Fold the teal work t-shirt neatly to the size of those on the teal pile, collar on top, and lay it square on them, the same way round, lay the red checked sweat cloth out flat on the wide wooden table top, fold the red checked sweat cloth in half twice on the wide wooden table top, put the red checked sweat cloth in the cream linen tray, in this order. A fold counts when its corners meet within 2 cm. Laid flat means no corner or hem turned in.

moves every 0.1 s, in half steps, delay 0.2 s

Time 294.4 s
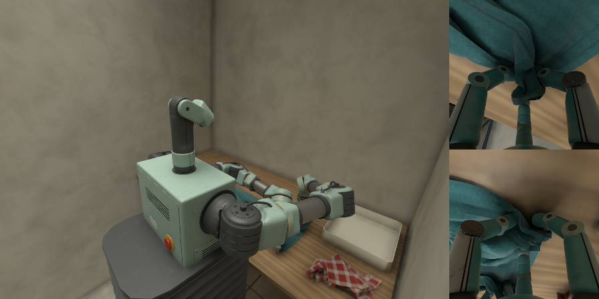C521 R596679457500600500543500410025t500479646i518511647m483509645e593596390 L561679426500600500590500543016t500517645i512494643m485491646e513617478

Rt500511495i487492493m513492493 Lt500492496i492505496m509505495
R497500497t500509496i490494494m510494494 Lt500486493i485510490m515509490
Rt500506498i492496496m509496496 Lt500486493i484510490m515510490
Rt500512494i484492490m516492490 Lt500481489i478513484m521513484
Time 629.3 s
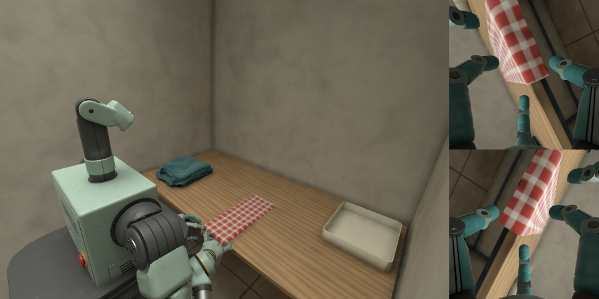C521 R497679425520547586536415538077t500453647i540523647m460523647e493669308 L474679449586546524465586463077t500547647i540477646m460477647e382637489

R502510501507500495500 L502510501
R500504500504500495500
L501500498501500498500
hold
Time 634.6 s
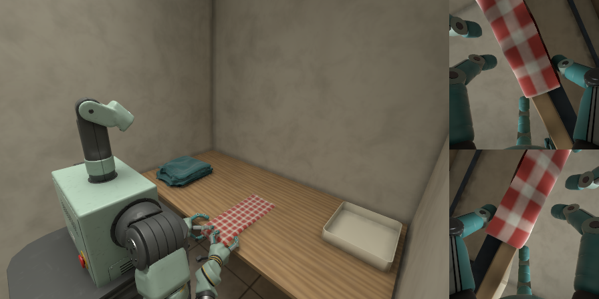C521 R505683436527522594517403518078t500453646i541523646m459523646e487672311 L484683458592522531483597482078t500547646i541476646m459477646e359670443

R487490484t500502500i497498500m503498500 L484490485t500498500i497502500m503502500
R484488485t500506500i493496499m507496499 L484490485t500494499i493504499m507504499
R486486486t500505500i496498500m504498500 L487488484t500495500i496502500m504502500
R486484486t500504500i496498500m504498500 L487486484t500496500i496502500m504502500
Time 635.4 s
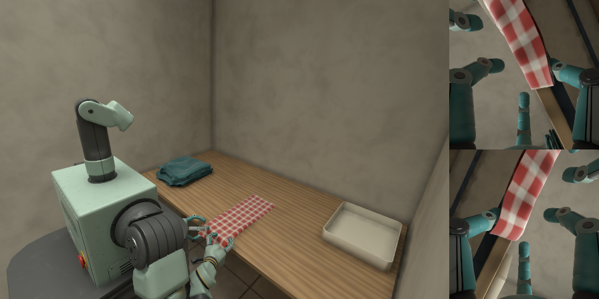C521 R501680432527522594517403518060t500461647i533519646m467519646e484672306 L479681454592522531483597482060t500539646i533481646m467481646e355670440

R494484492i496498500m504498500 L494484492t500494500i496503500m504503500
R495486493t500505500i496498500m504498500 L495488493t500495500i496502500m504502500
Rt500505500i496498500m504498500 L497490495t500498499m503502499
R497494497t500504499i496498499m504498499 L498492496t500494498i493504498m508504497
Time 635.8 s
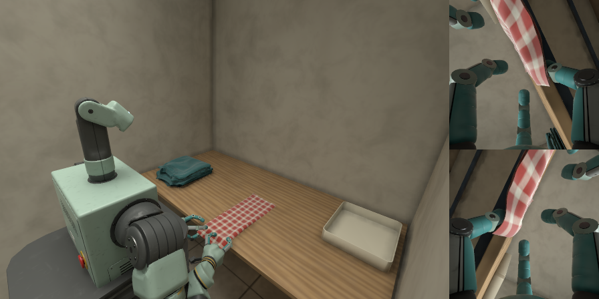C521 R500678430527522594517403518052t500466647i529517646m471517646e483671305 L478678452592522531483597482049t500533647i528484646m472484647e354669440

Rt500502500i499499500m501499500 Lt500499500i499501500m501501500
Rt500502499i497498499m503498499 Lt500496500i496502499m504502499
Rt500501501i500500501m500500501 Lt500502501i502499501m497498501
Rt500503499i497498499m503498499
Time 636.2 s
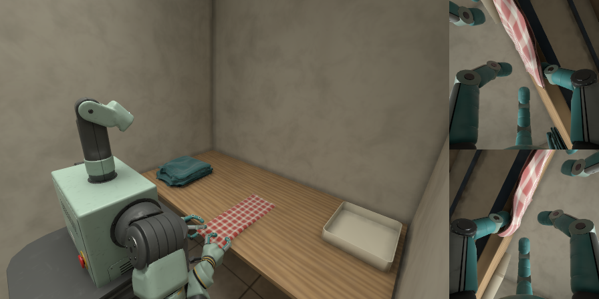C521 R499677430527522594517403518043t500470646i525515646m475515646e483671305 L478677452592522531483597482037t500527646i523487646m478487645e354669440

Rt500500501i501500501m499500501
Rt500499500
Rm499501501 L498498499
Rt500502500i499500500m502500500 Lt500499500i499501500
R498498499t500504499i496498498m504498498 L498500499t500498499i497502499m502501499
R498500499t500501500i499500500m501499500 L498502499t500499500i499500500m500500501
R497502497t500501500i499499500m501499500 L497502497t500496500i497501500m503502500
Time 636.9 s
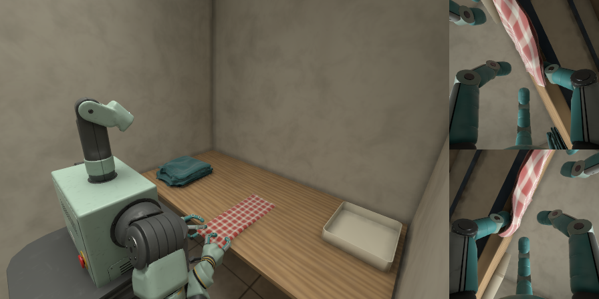C521 R499677430527522594517403518041t500471647i525514647m475514647e483671305 L478677452592522531483597482041t500529646i525486647m475486646e354669440

R497504497t500503499i495497499m505497499 L497504497i497502501m503502501
R498504496t500504500i496498500m504498500 Lt500496500i496502500m504502500
R500506497t500501500i499500500m501500500 L498504499t500500501i499501500m501500500
R500504497t500503499i496498498m504498498 L500502497t500496499i495503498m505503498
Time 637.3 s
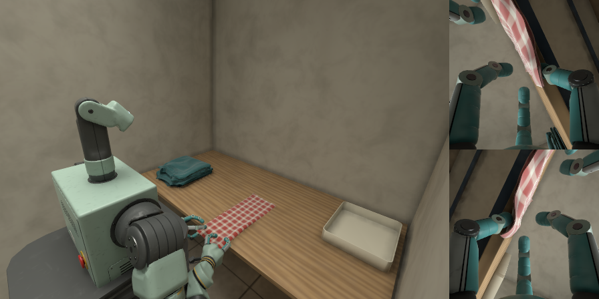C521 R499678430527522594517403518035t500474646i522513646m478512646e483671304 L477678452592522531483597482035t500525646i522487647m477487646e353669439

Rt500499500i501500500m499500500 Lt500499500i499501500m501501500e500504484
Rt500503499i496498499m504498499 Lt500496498i495503498m505503498e500508474
R498498499t500502501i499499502m501499502 L498500499t500500501i501500500m499500500e498508470
R498500499i498499501m502499501e507500501 L497502497t500497499i496502499m503502499e499508473
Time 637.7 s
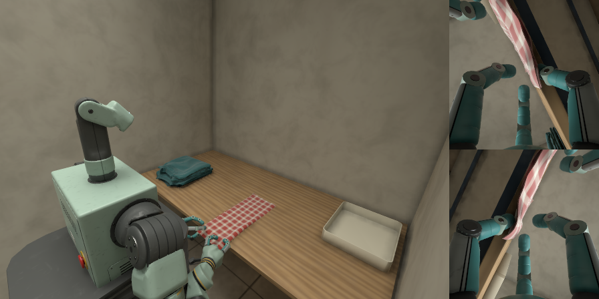C521 R499679429527522594517403518028t500477645i519511645m482511645e482671304 L477679451592522531483597482027t500522646i518490646m481489646e353669438

R497502497t500503501i498499501m502499501e507498501 L497502497t500498501i499501501m501501501e498504480
Rt500499500i499500500m501500500 L497504497t500496500i498501501e499502486
Rt500503499i495497498m505497498 Lt500497501i498501501m502501501
R498498499t500504500i497498500m503498500 Lt500496501i497502501m503502501
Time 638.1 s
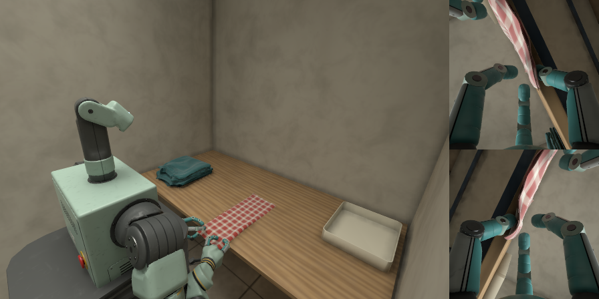C521 R499679429527522594517403518024t500480646i517510646m483510646e483671304 L477679451592522531483597482022t500520646i516491645m483490645e353671433

Ri497498501m503498501 Lt500495500i496502500m504502500
Rt500503501i498499501m502499501 Lt500495500i496502500m504502500
Rt500504500i496498500m503498500 Lt500496500m505502500
Rt500505500 Lt500497498i496502498m504502498
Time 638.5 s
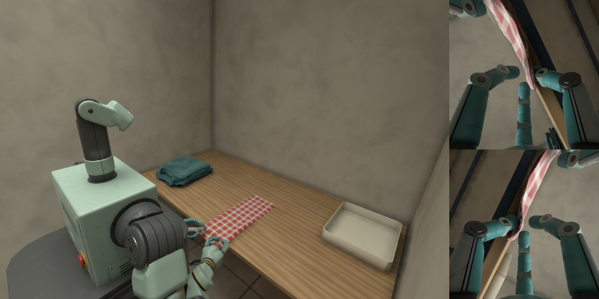C521 R499679429527522594517403518016t500483646i514508646m487508646e483671304 L477680451592522531483597482015t500515647i513493647m485492647e353671433

Rt500504499i495497498m505497498 Lt500493497i491505496m508505496
Rt500507497i491494495m510494495 Lt500491496i488507494m510506494
Rt500509495i488493493m513493493 Lm509506495
Rt500507496i491495495m509494495
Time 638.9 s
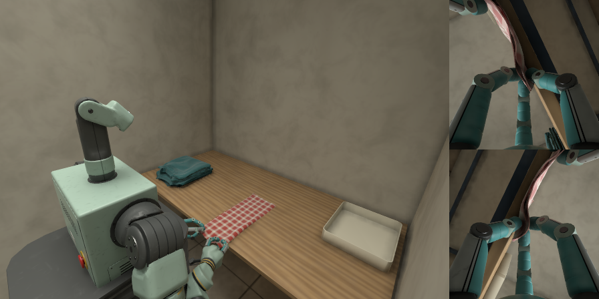C521 R499679429527522594517403518007t500488646i510506646m490506646e483671304 L477680451592522531483597482004t500510645i508495645m491494645e353671433

Rt500507496i491494495m509494495 Lt500492496i490507494m508506495
Lt500491496
Rt500508496 L498498499
Rm509494494
hold
Li490507493
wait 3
R500496500499500502500 L500496500499500502500
R502494501496500505500 L502494501496500505500
R503488503491500508500 L503488505491500508500
R505486504488500511500 L503486505488500511500
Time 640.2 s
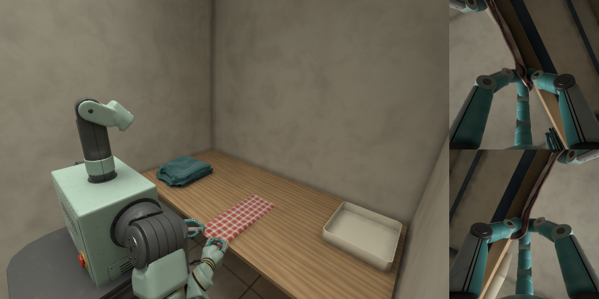C521 R499679429527522594517403518001t500489646i506504645m494504645e483671304 L477680451592522531483597482002t500509646i507495646m493494645e353671433

R508482506484500513500 L505480507484500513500
R508480506482500516500 L506478508482500516500
R508474506479500519500 L508472509479500519500
R506472508478500521500 L506472508478500521500
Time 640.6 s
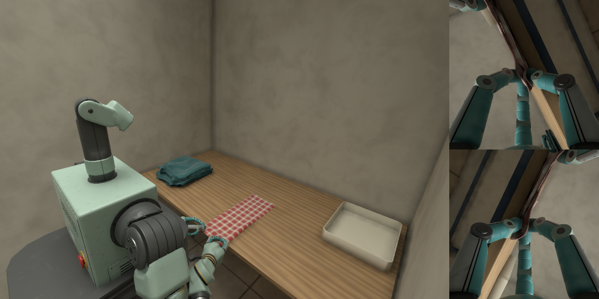C521 R500678430525529592523406523001t500489646i506504645m494504645e488670306 L478678452591529530477594476002t500509646i507495646m493494645e355670438

R506470508477500522500 L506470508477502522500
R506468508475500521500 L506468508477502522500
R508466506476500519500 L506466508478502521500m508507495
R508466506476500519500 L505466507478500521500
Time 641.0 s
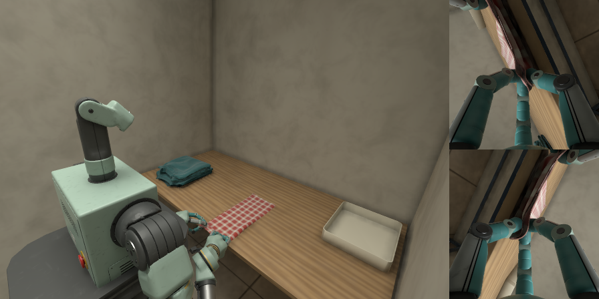C521 R501674431521543588534412534001t500489646i506504645m494504645e496670313 L479675454587543525467588465002t500509646i507495646m493494645e361669446

R506466505478500521500 L505464507478500521500
R506464505477500522500 L506462505477500522500
R506462505477500522500 L506460505477500522500
R505460504475498521500 L503460505477500522500
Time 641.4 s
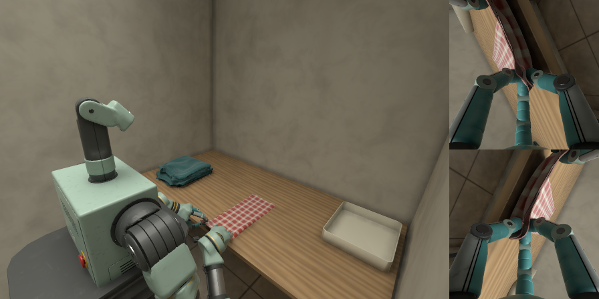C521 R502669433515556581544423545001t500489646i506504645m495504645e504669324 L480670455581556518457578454002t500510646i507495646m493494645e371668454

R503458505476498519500 L503458505478500521500
R505456504476498519500 L503458505478500521500
R505456504476500519500 L505456504478500521500
R503456503475500521500 L503454503477502522500
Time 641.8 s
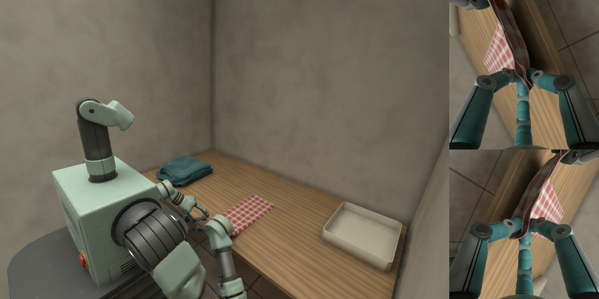C521 R503664433507568573553436555001t500489646i506504645m495504644e513665336 L481664456573568510448565445002t500510646i507495646m493494645e382663464

R503456503478500521500 L502454504477502522500
R502456501478500521500 L500456503478502521500
R502458501480500518500 L500460503482500519500
R501462498483500515500 L500464500485500516500
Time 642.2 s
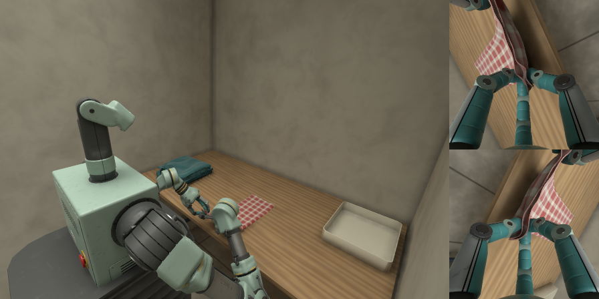C521 R504657434498577564560450563001t500489646i506503645m495504644e525656347 L482657456564577501440550437002t500510646i507495646m494494645e392654475

R500470500487500513500 L500470500487500513500
R500478497491500508500 L498476499491500508500
R498486499 L497484500493500505500
hold
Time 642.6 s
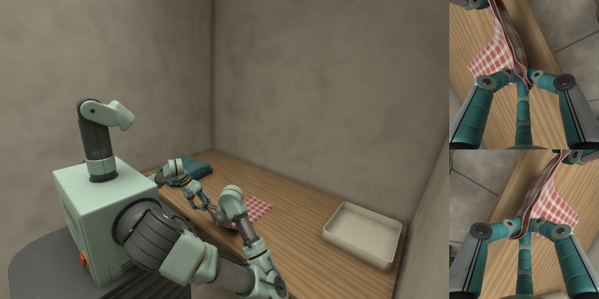C521 R504651434491583555564462567001t500489646i506503645m495504644e535645352 L482651456556583493436538433002t500510646i507495646m494494644e397643484

R498496499499500502500
hold
hold
hold
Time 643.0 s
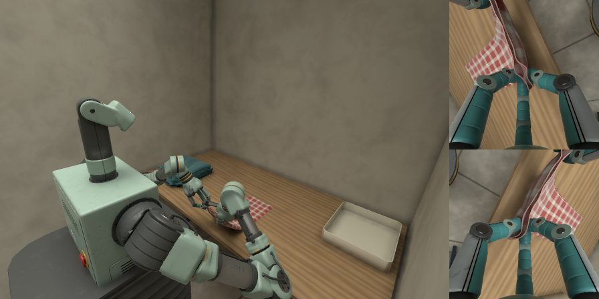C521 R504650434489584554565465568001t500489646i506504645m495504644e536642353 L482650456554584491435534432002t500510646i507495646m494495644e398641486

R500496497
R500494497 L498494499
R500488497497500503500 L500490497499500502500
R498480496493500505500 L498480496496500505500
R498472496491500508500 L498472496491500508500
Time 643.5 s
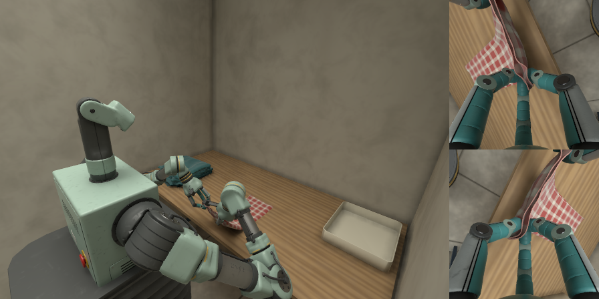C521 R504650434488584553565466568001t500489646i506504645m495504644e537642353 L482650457554584490435534432002t500510646i507495646m494495644e398641486

R497466497490498510500e522460520 L497466497488500511500e519460524
R498464496488498511500e522458520 L497462497488500511500
R498464496488500511500e520460519 L497464497488500511500
R498468496490500510500 L498468496491500508500
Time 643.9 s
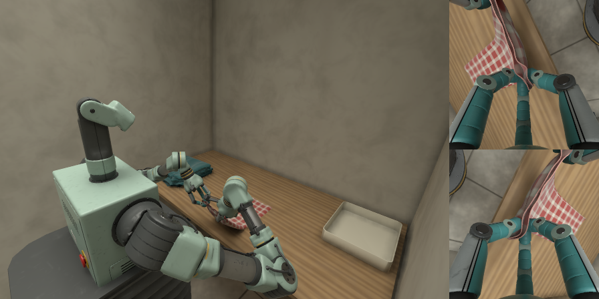C521 R504646434484586549566472569001t500489646i506504645m495504644e540637355 L482646456550586486434528430002t500510646i507495646m494495644e400635489

R498476496 L497476497492500506500
hold
R497492497499500502500
hold
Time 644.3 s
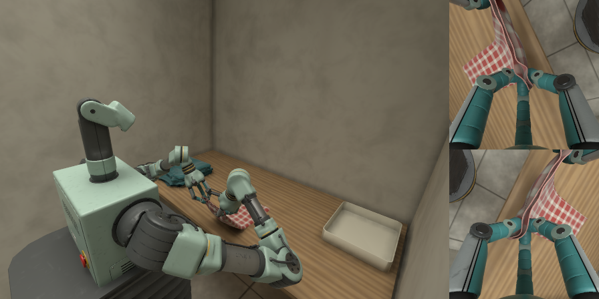C521 R503641433480587545568479571001t500489646i506503645m495504644e543630357 L482641456546587482433521429002t500510646i507495646m494495644e403629492

hold
R498498499
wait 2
R500498497
hold
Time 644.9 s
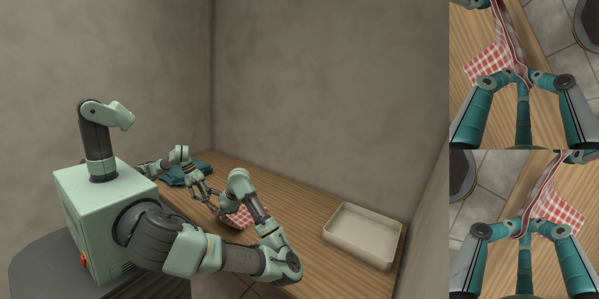C521 R503641433479587544568480571001t500489646i506503645m495504644e544629358 L481641456545587482432520429002t500510646i507495646m494495644e403628493

hold
B502500500
B509500500
B520499500
B531499499
B540499499
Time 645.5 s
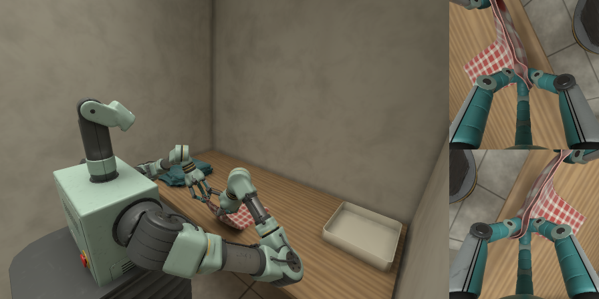C521 R504640434480587544568480571001t500489646i506504645m495504644e544630358 L482640456546587482432521429002t500510646i507495646m494495644e404628493

B547499499
B551499499
B552499499
B550499499
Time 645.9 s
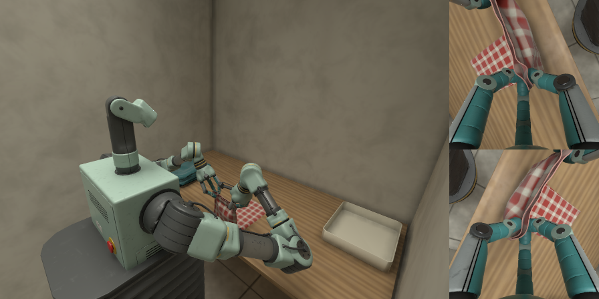C521 R517641447479587544568480571001t500489646i506503645m495504644e555630369 L495641469545587481432520429002t500510646i507495646m494495644e415629504

B545498500
B538499500
R497496495 B529499500
B518500499
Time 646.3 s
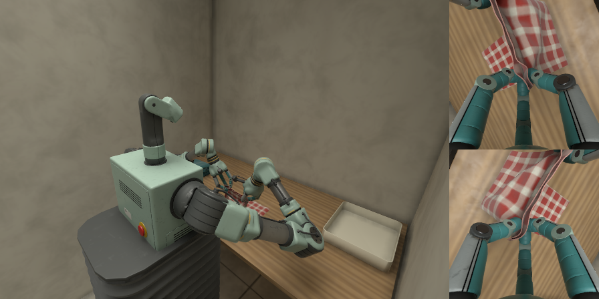C521 R531641460479587544568480571001t500489646i506504645m495504644e569630383 L509641483545587481432520429002t500510646i507495646m494495644e429628518

hold
hold
hold
hold
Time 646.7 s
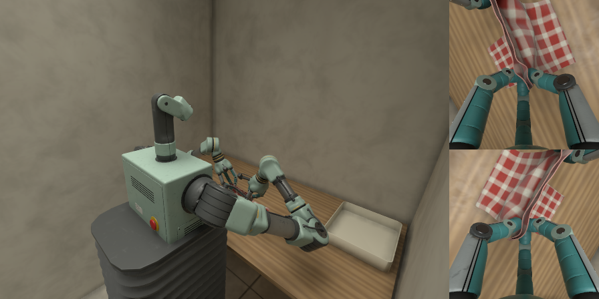C521 R535641464479587544568480570001t500489646i506504645m495504644e575629388 L514641487545587481432520429002t500510646i507495646m494495644e435628524

hold
L503500503
hold
hold
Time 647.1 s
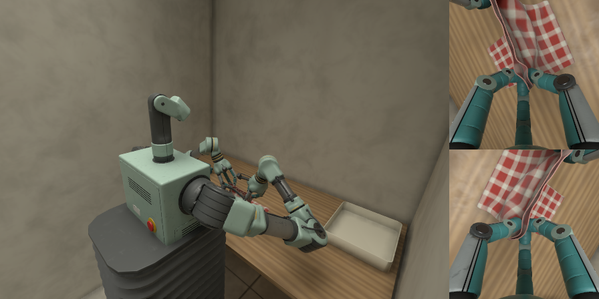C521 R535641464480587544568480570001t500489646i506504645m495504644e575630388 L513641487545587481432520430002t500510646i507495646m494495644e435628524

hold
hold
hold
hold
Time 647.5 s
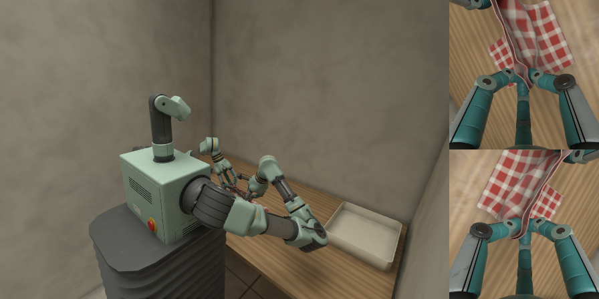C521 R535641464480587544568480570001t500489646i506503645m495504644e575630388 L513641487545587481432520429002t500510646i507495646m494495644e435628524

R502502501499500502500 L502502501499500502500
R503504505497500503500 L503504505497500503500
R508510509493500505500 L508510509493500505500
R512514514492500507500 L512514514492500507500
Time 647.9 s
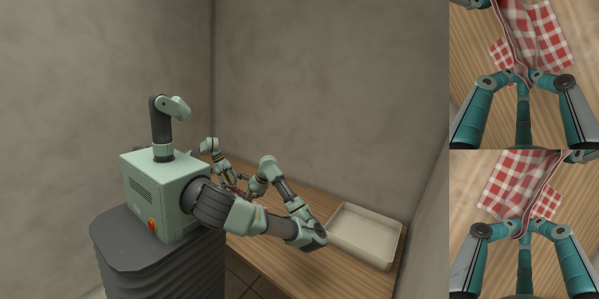C521 R535641464479587544568481570001t500489646i506503645m495504644e575630388 L513641487545587481432520429002t500510646i507495646m494495644e435628524

R518522519491500508500 L517522521491500508500
R521526525490500510500 L521526525488500511500
R524530527487500513500m508494495 L524530527487500513500
R526530528487500513500e486512524 L526530528487500513500
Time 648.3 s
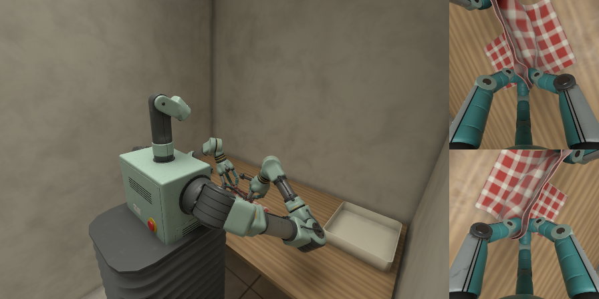C521 R538644467476588540569487571001t500489646i506503645m495504644e574631389 L516644489541588477431513429002t500510646i507495645m494495644e436629523

R527530530486500514500e484512526 L526530531487500513500
R527530530487500513500 L526532531487500513500
R527530530486500512500 L526532531484500513500e533510485
R526532528486500512500 L526532531486498512500t500490495
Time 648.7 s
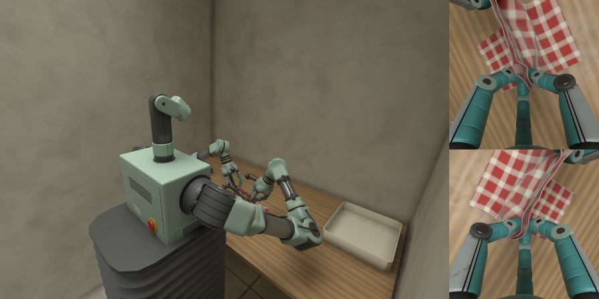C521 R542650472468589533570498572001t500489646i506503645m495504644e572633392 L520650494534589470430502428002t500510646i507495645m494495644e439630522

R527532530486500512500 L525532530484498513500
R527532530486500514500 L525532530487498513500
R527530530486500514500 L525532530487500513500
R527530530487500513500 L526532531487500513500
